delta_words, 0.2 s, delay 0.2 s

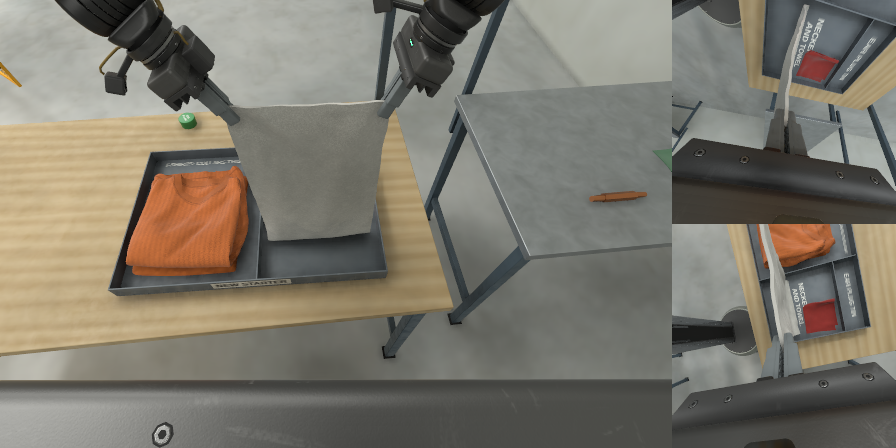R 81 359 450, -42 91 -3, -7 0 100, 3. L -170 358 433, 49 87 3, -7 0 100, 3. Base. Head 0 58. Camera 820, 0 85 53, 100 0 0

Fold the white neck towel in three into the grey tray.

R right 1 down 5 near 8 tipaway 0 close 3 L down 5 near 9 tipaway 0 close 3
